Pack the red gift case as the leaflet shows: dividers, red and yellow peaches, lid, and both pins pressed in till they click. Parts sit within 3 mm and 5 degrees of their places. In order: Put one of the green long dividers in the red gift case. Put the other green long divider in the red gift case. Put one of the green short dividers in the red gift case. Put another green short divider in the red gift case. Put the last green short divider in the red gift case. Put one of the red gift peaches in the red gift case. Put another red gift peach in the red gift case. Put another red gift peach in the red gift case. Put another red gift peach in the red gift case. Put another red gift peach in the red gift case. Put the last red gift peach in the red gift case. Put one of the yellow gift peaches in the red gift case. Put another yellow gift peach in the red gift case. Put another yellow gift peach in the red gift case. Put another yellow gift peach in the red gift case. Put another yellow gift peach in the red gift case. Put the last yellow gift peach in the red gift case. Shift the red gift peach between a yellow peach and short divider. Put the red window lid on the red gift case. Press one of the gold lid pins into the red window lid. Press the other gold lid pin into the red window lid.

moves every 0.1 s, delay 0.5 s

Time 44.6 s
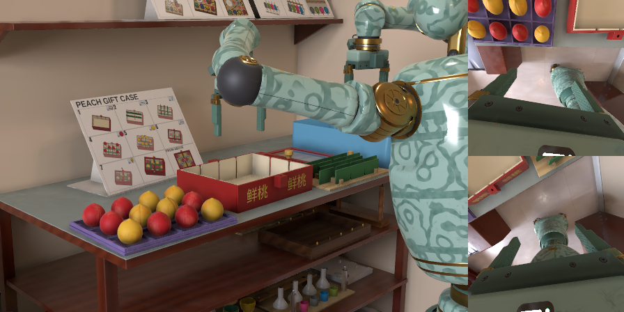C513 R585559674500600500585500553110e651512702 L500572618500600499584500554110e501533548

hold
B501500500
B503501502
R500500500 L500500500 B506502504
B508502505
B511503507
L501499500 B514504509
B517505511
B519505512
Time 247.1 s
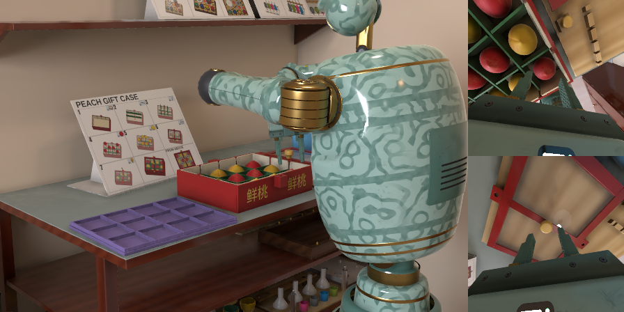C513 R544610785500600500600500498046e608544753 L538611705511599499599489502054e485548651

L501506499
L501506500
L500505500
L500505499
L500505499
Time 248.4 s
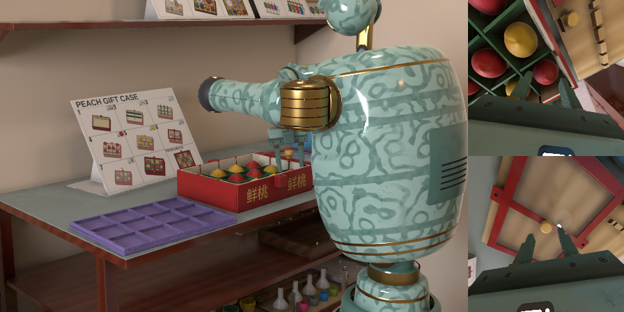C513 R544610785500600500600500498046e607544753 L538617705511599499599489502054e485553651

L500501499
L501502499
L501503500
L501504500
L500504500
L500504499
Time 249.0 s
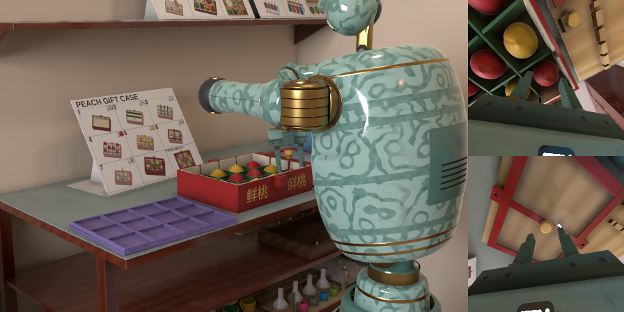C513 R544610785500600500600500498046e607544753 L538618705511599500599489502054e485554651

L500504499
L500504499
L500504500
hold
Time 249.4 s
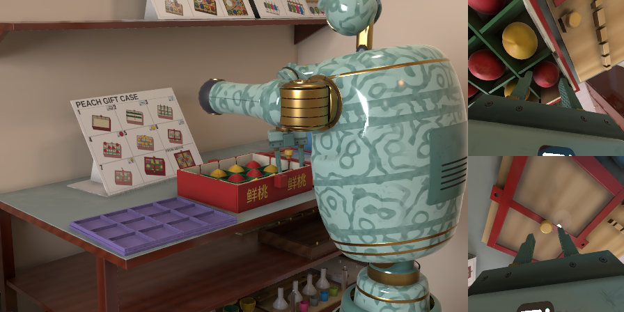C513 R544610785500600500600500498046e607544753 L538619705511599499599489502054e485555651

hold
L500501499
L500500499500500500492
hold
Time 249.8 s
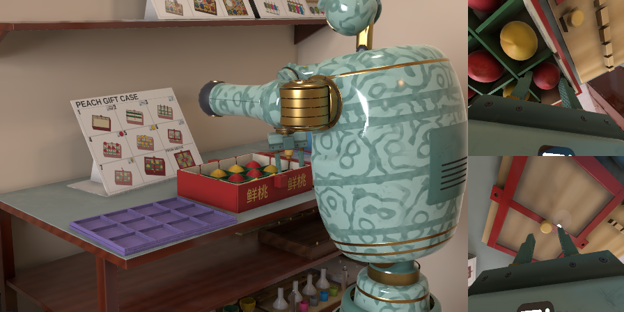C513 R544610785500600500600500498046e607544753 L538621705511599499599489502054e486556651

hold
hold
hold
hold
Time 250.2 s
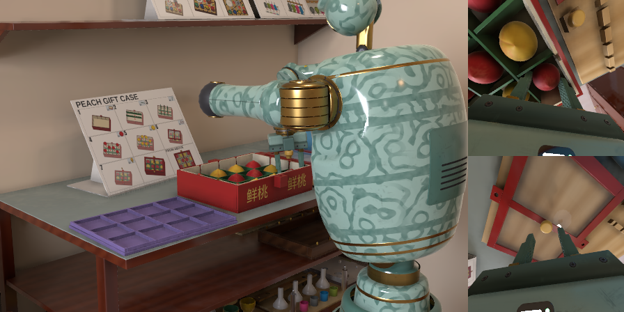C513 R544610785500600500600500498046e607544753 L538622705511599500599489502054e486556651

L500498500
L500497499
hold
L499499498
L499501499
L499502499
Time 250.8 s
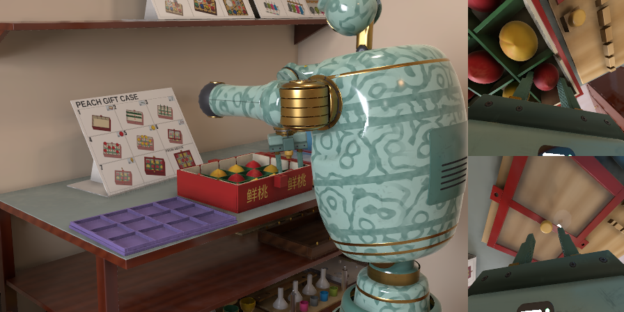C513 R544610785500600500600500498046e607544753 L538622705511599499599489502048e486556651

hold
hold
hold
hold
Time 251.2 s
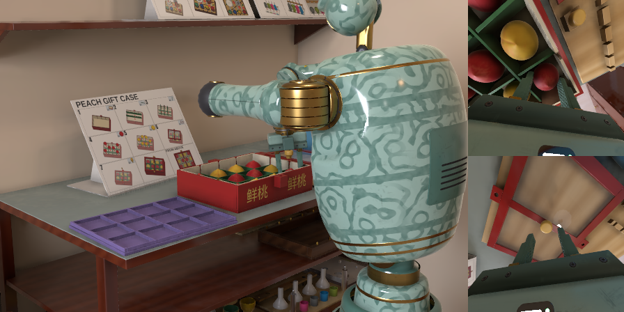C513 R544610785500600500600500498046e607544753 L538621705511599499599489502048e485556651

hold
L500501499
hold
hold
L500500500
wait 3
L500500499500500500506
hold
hold
L501499500
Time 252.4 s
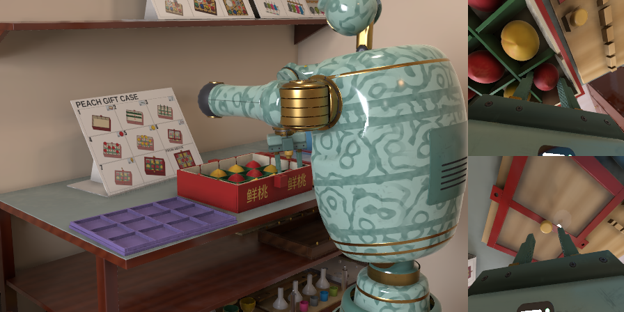C513 R544610785500600500600500498046e607544753 L537622705511599499599489502048e485556651

R500503499 L501496500
R501511499 L503490500
R501519499 L503480500
R501523499 L502466500
R500523499 L497457496
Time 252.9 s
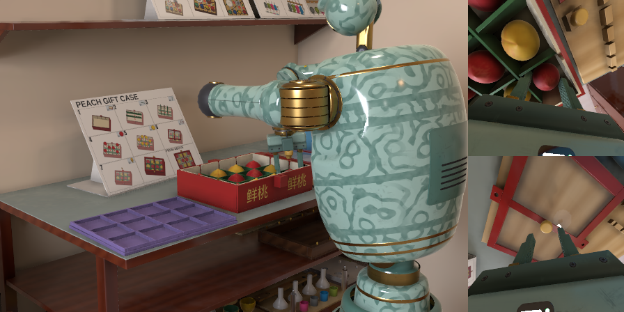C513 R544610785500600500600500498046e607544753 L537622705511599499599489502054e485556651

R500518499 L487457487500500501500
R500512499 L475466477
R500507499 L464480468500500501500
R500503500500499500469 L458492463499500501500
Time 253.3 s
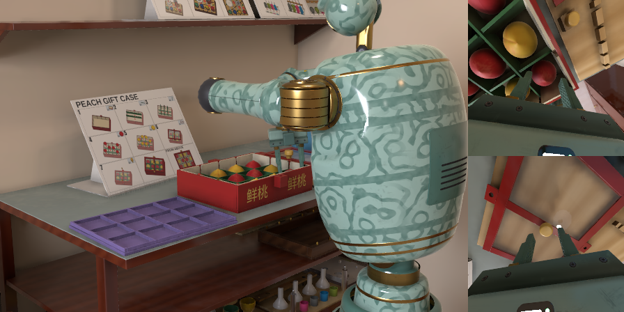C513 R544616785500600500600500499046e607546753 L538616705511599499599489502054e485554651

L455498460499500502500
R501499500500500500500 L456498460499500502500
L456498460499500502500e473503451
L456498460499500502500
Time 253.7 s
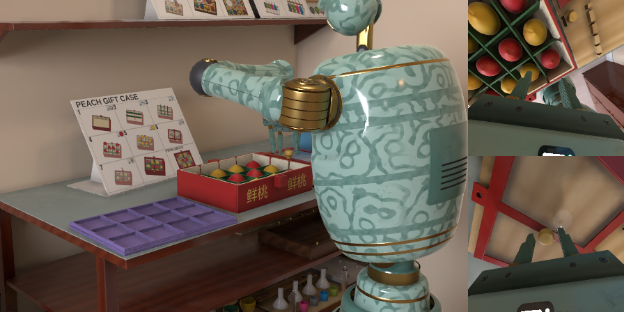C513 R544623785500600500600500499046e606550753 L531600699510599500599490502054e480542646

L455499460499500502500
L456498460499500502500
L455498460499500502500
L456498460
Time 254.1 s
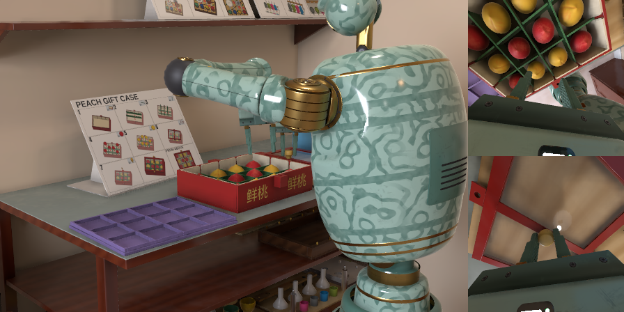C513 R544623785500600500600500499029e606551753 L513599683508600500600492502054e467539628

L456499460499500502500
L455498460
L455498460499500502500
L455498460499500502500
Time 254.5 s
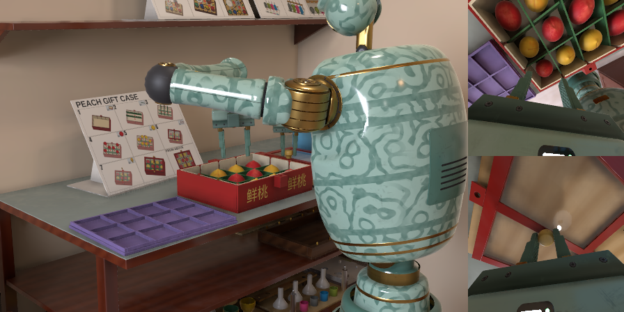C513 R544623785500600500600500499029e606551753 L495598666506600500600494502054e458541605

L455498460499500503500
L455498460
L455498460500500502500
L460498464500500502500
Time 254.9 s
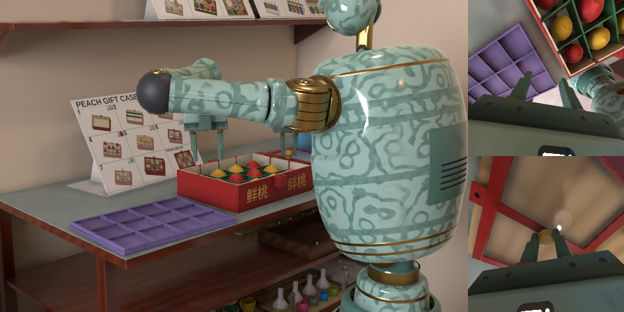C513 R544623785500600500600500499029e606551753 L477597650504600500600496502054e457543583

R500499499 L471499473
L481500483
L491500492
hold
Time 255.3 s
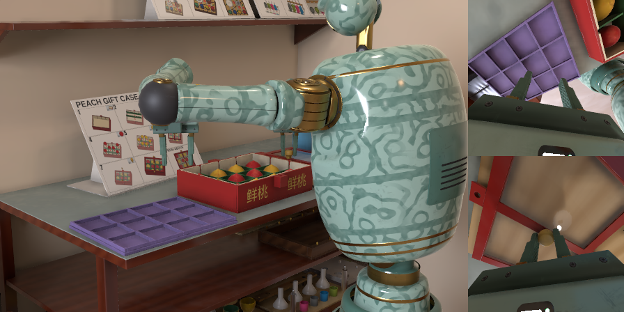C513 R544623785500600500600500499029e606551753 L459596634502600500600498502054e461546564

hold
hold
hold
R500491499
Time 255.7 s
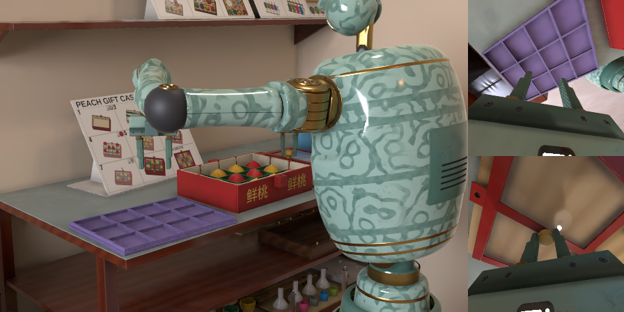C513 R544623785500600500600500499029e606551753 L448596624501600500600499502054e465547555

R500482499
R500469500
R501461500500501500500
R501456500
R499458497
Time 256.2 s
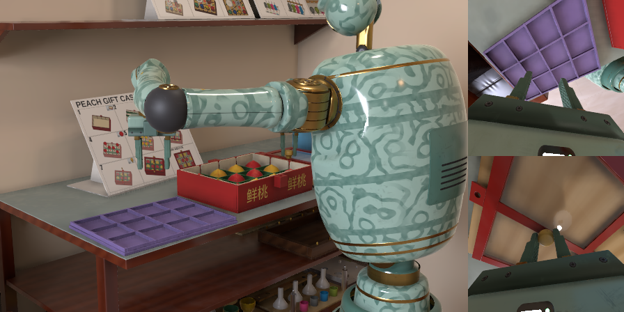C513 R544623785500600500600500499029e606551753 L448596624500600499600500502054e465547554

R494462486
R488469472500499500500
R482483459
R478495452
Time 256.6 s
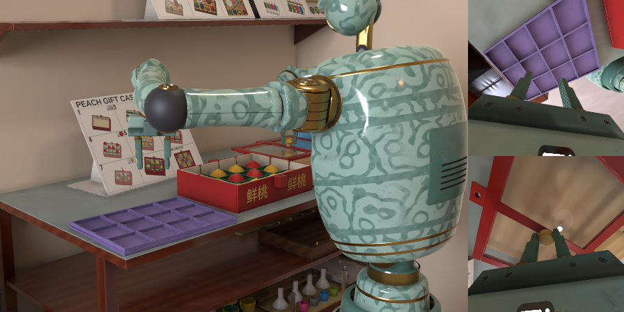C513 R544612785500600500600500498029e607545753 L448596624500600499600500502054e465547554

R477501448
R477501448
R477501447
R476501447
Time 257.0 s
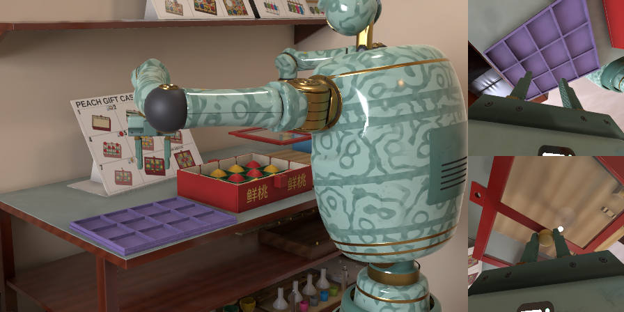C513 R541596778500600500600500499029e608537752 L448596624501600499600500502054e465547555

R476501448
R477502448499498500500
R477502447
R477501448
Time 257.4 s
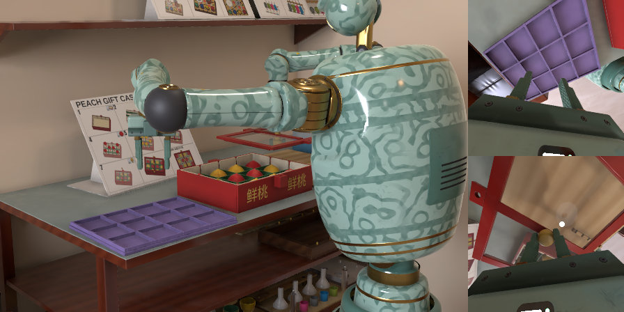C513 R532597759500600501600500498029e603536751 L448596624501600499600499502054e465547555

R477501448
R477501448
R478501449500499500500
R479500452
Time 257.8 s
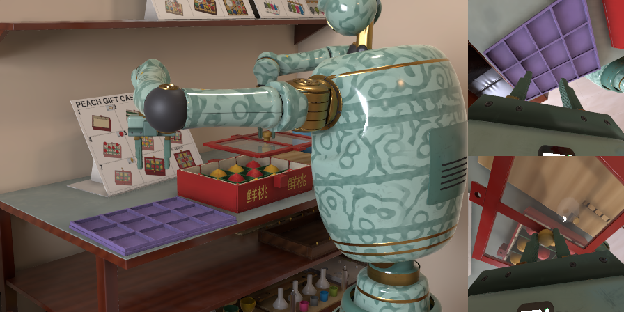C513 R521598735501600500600499500029e593536748 L448596624500600499600500502054e465547555

R484500462
R489500475
R495499489
hold
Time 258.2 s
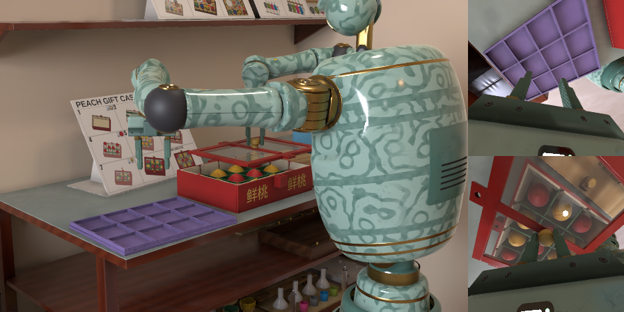C513 R511599713501600500600499500029e579537741 L448596624500600499600500502054e465547555

hold
R501499500
hold
hold
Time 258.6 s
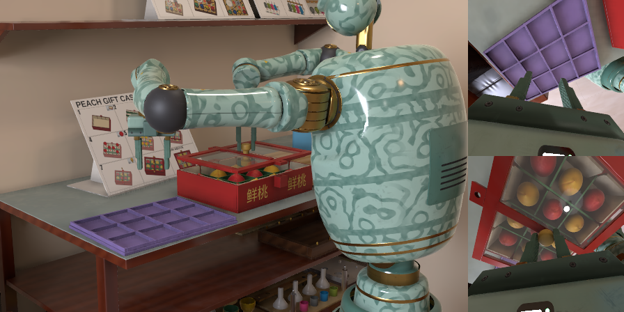C513 R505600700501600500600499500029e568537734 L448596624500600499600500502054e465547555

hold
R501499500
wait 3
R501502499
R501506499500500501500
R501508499
R501508500
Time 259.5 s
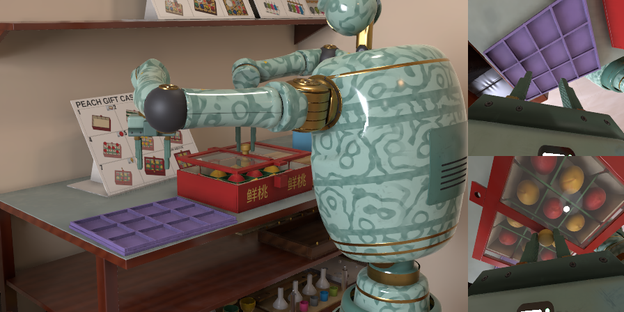C513 R505600699501600500600499500029e568538733 L448596624501600499600499502054e465547554

R501507500
R501506500
R501505500
R501505499
R501504499
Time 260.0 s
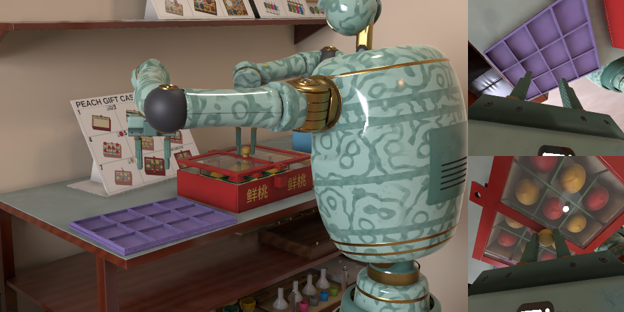C513 R505603699500600500600500500029e568539734 L448596624501600499600499502054e465547554

R500503499
hold
hold
R501500500500500500513
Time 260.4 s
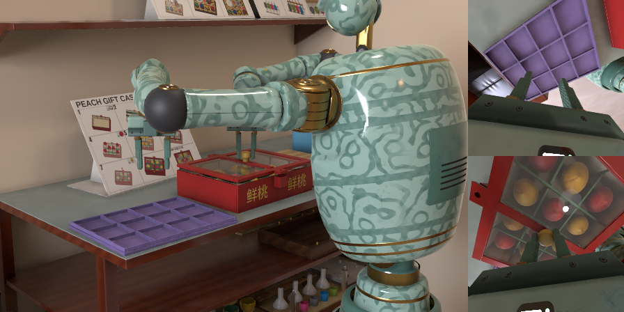C513 R505606699500600500600500500029e568541734 L448596624501600499600499502054e465547554

hold
hold
hold
R500498500
